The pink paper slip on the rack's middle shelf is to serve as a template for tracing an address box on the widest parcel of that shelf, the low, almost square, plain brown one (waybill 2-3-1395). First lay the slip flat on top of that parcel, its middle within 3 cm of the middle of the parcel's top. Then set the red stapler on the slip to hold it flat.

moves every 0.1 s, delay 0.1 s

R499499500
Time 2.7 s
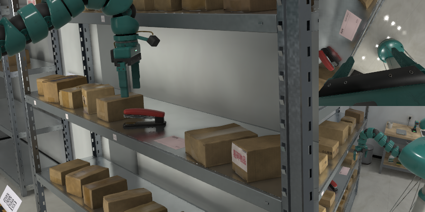C514 R470580616500600500478500402110e419522600

R498506500
R498517499
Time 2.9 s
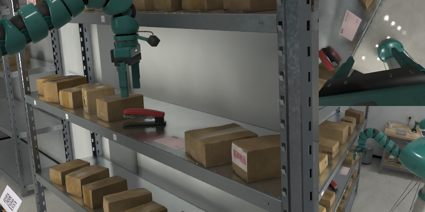C514 R470580616500600500478500402110e419522600

R499530500501501499500
R501539501
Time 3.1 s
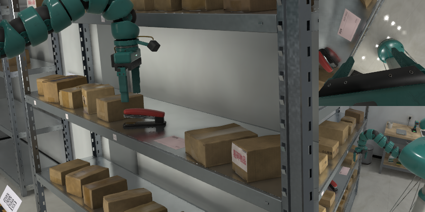C514 R470587616500600500478500402110e419526599

R506540506504504497460
R515534512508509495460
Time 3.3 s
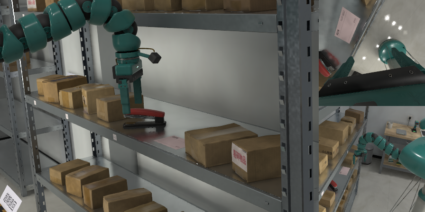C514 R471593617501600501477501403110e418529599

R521524517511512492460
R524514518512513491500
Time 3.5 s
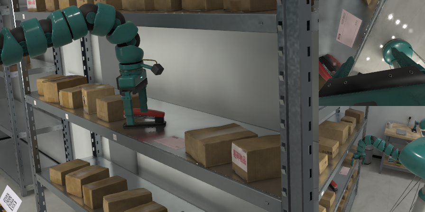C514 R475600620505600507470508405110e419532598

R520508516512512492500
R513504511509509494460
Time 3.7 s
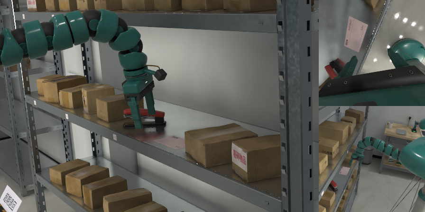C514 R480603623511598514462517409079e420534597

R509501506507508495460
R508500506506506495460
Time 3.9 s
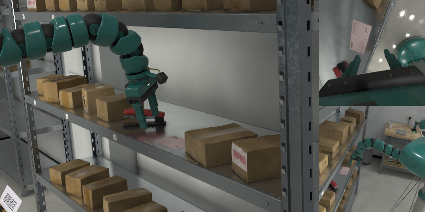C514 R482604625516597518458524413067e420535595

R507501505505505496460
R507502504506506495466
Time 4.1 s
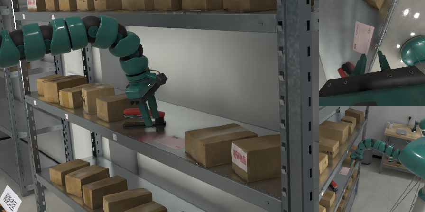C514 R484604626519596521455528415030e419536595

R506503505507507495500
R504502507508507494500e521584456
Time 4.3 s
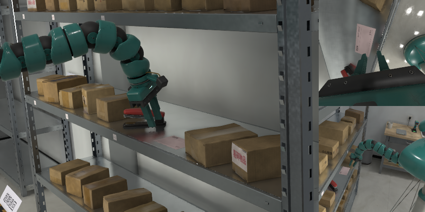C514 R486606626523595523451532419030e419543595

R502503511509508493500e522573450
R497517515511509492500e520575444
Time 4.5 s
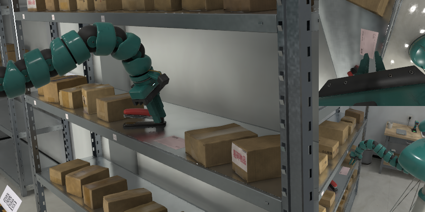C514 R491600625529592526446539425000e422553590

R493532517513511491500e517581441
R490538517515512491500e514579441
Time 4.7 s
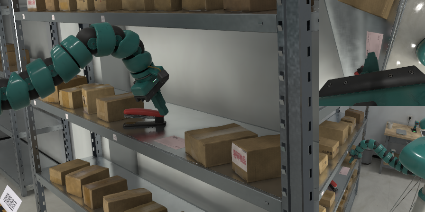C514 R494600627537588529444546430000e424561584

R490538516517514491500e510572446
R492538515518515491500e505566454
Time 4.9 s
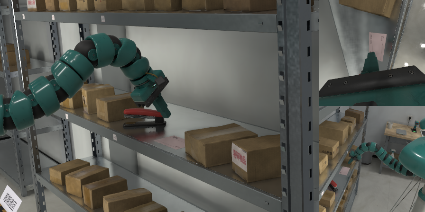C514 R495602628543585531443552436000e425566581

R498534513518515492500e503558470
R509526512514512494500e499544490
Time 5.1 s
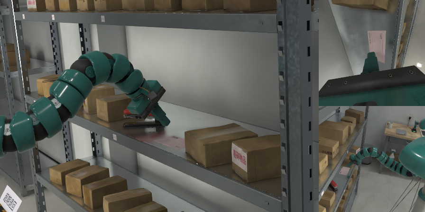C514 R493610631552578535441562449000e426578573

R517519512509508495500
R517517511505505497500
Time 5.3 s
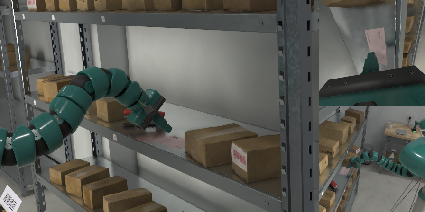C514 R497615634559572538440570460000e425590572

R512515508502502499500
R507507504
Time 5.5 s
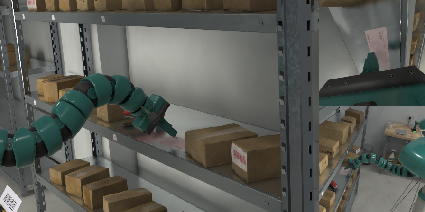C514 R499618636560571538440571462000e425591573

R503502500
hold
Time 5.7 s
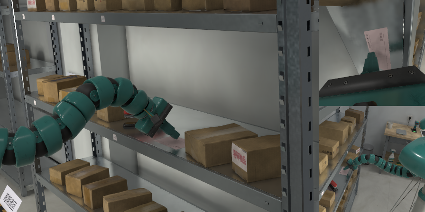C514 R501620636560571538440571462000e425591575

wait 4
R499498501
hold
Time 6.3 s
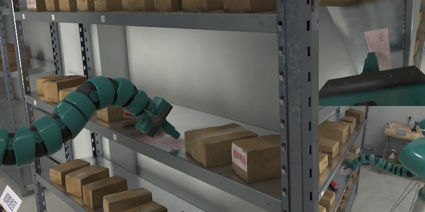C514 R501620636560571538440571462000e425591575

hold
hold
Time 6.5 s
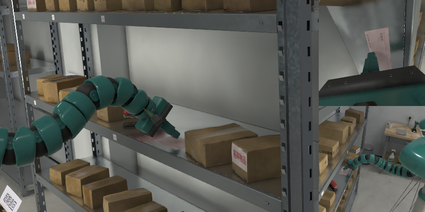C514 R501619636560571538440571462000e425591575

R499500500
R499501500
R499502500
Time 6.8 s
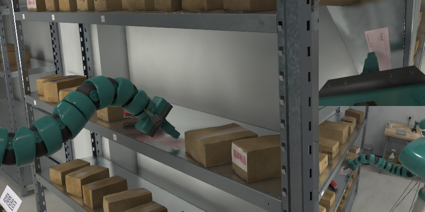C514 R501620636560571538440571462000e425592575

R499503499
R499503499
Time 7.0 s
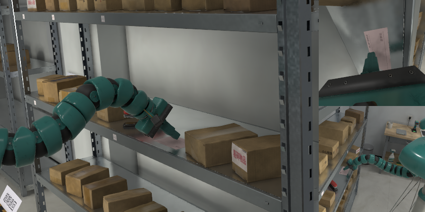C514 R501620636560571538440571462000e425592575

R499503500
R499503500
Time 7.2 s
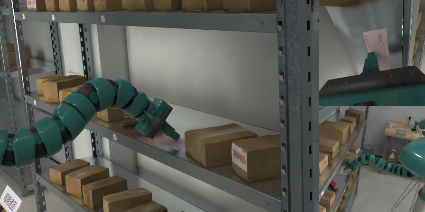C514 R501621636560571538440571462000e425592574

R499503500
R499503500
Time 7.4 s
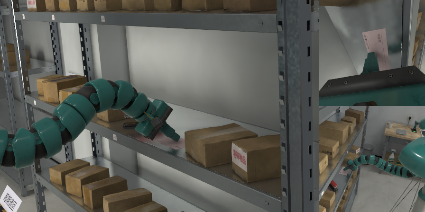C514 R501622636560571538440571462000e425593574

R499503500
R499503500
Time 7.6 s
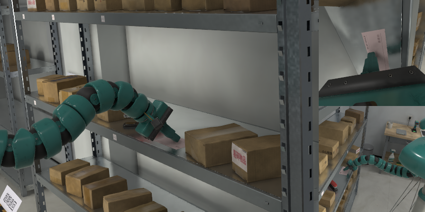C514 R501622636560570538440571462000e425593574

R499499500
hold
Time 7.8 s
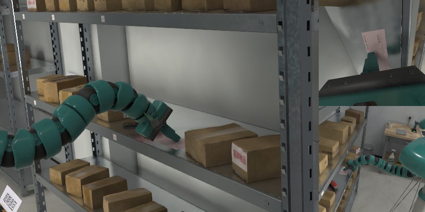C514 R501622636560570538440571462000e425593574

hold
hold
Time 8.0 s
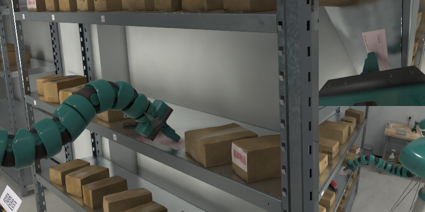C514 R501622636560571538440571462000e425593574

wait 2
R499501501
R498502500
R495502498
R492502495
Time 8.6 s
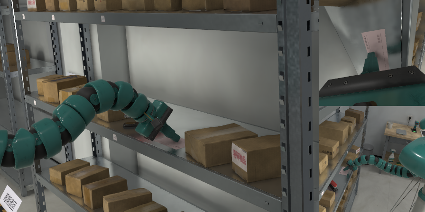C514 R500622636560570538441571462000e424594574

R488502493
R486502491
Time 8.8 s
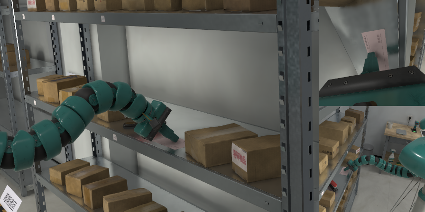C514 R499622636560570538441571462000e424594573

R486502491
R487502490
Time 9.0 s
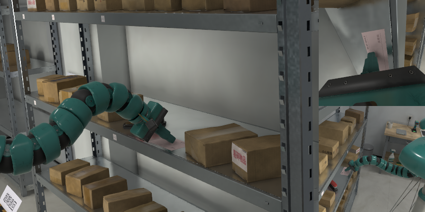C514 R496622634560570538441571463000e424595569

R486502490
R486502490
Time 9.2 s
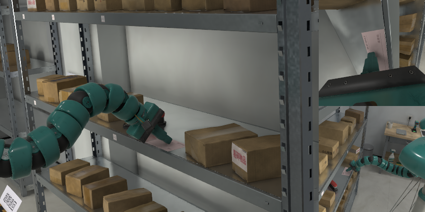C514 R494622632560570538441571463000e424596566

R486502491
R486502492
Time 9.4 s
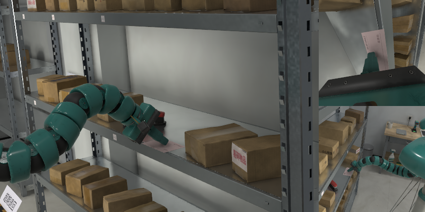C514 R490622630561570538441571463000e423597562

R489502492
R492502494
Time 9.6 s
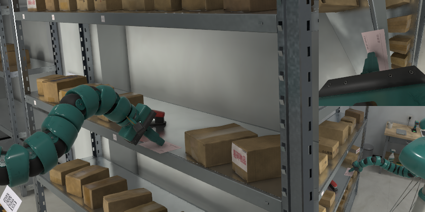C514 R488622629561570538441572463000e423598561

R495502497
R497502498
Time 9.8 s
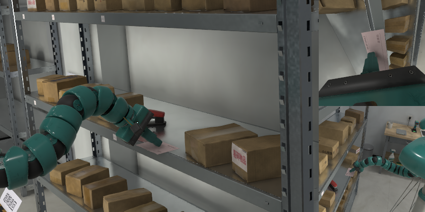C514 R487622628560570538441571463000e422598559

R498502499
hold
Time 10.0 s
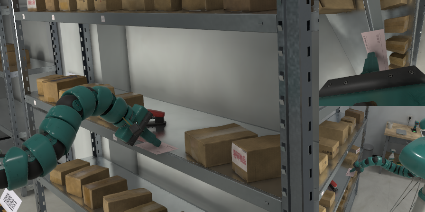C514 R486622627560570538441571463000e422598558

hold
R495493497501500498527
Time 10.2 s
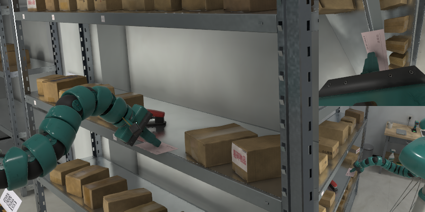C514 R486622627560570538441571463000e422598558

R490485493503500495540
R483483488506500491500e493503470
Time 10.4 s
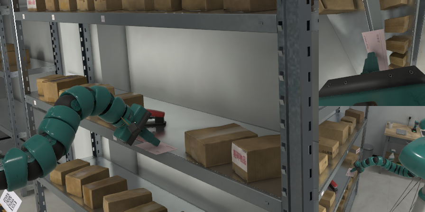C514 R484620626563568539443574464000e422598555

R478487487508500488540e487511465
R476494485510500486540e481521463
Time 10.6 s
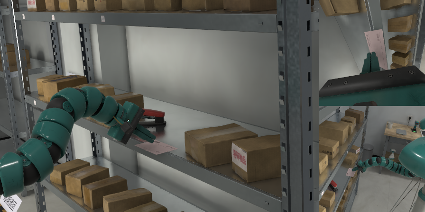C514 R481617624567562542448579467012e421598552

R479498486511500485523e477526465
R484504491511500484500e474532472
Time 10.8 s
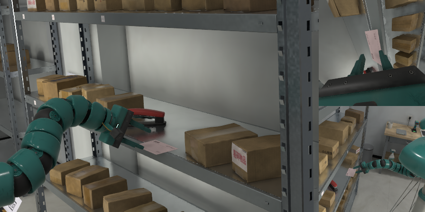C514 R476616621573552545456586473046e417602545

R490507496510500484500e473537482
R498508500509500486500e477535490
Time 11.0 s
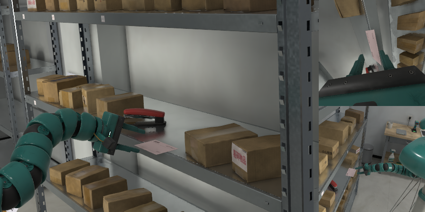C514 R474617620578539549467592479046e411609539

R504508504508499488500e484529496
R510506508506499492500e493519503
